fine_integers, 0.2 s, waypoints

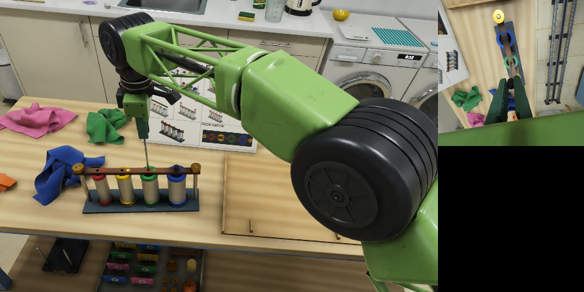R 1029 325 266, -1 -1 -100, -93 37 1, 12. Base. Camera 473 441 760, 63 -37 -68, -45 -89 8
102917,32506,26623,17487,-25919,48,1242,0,0,0

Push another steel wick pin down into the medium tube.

102917,32510,26130,17487,-25922,47,0,2,1,-1
